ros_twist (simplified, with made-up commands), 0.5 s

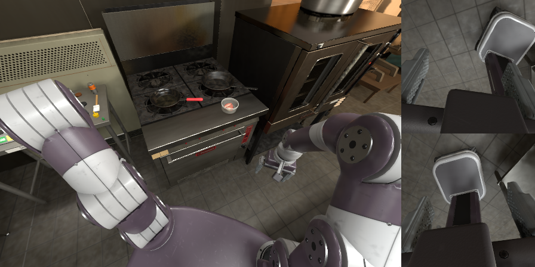R 367 -173 1102, 0 2 -100, -8 -100 -1, 94. L 200 445 1102, 1 -1 -100, 21 -98 2, 94. Base. Head 16 50. Camera 15 23 1701, 61 18 -77, 28 -96 0

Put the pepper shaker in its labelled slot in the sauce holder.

right_twist: {linear: {x: -0.055, y: -0.212, z: -0.010}, angular: {x: 0.00, y: 0.00, z: -0.11}}
right_gripper: {position: 0.094}
left_twist: {linear: {x: -0.051, y: 0.017, z: -0.051}, angular: {x: -0.01, y: 0.00, z: 0.07}}
left_gripper: {position: 0.094}
cmd_vel: {linear: {x: 0.000, y: 0.000}, angular: {z: 0.000}}
head: {pan: 0.00, tilt: 0.00}
